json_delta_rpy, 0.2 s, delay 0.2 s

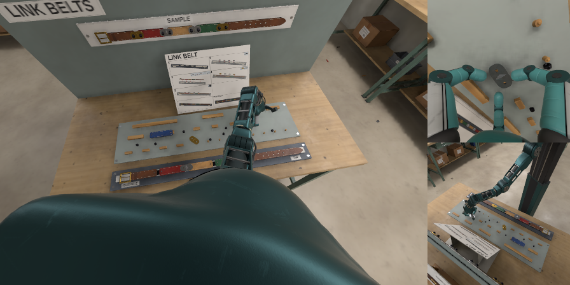R 651 0 17, 0 0 -100, -85 52 0, 48, tips 0 -32 136, 28 16 137, -28 16 137. Base. Head 19 62. Camera 90 21 743, 44 15 -89, 33 -95 0

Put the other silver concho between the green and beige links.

{"arm": {"position": {"x": -0.1, "y": 0.2, "z": -1.8}, "grip": 0.29, "index": {"index_x": -0.3, "index_y": 0.2, "index_z": -0.2}, "middle": {"middle_x": 0.0, "middle_y": 0.5, "middle_z": -0.2}}}
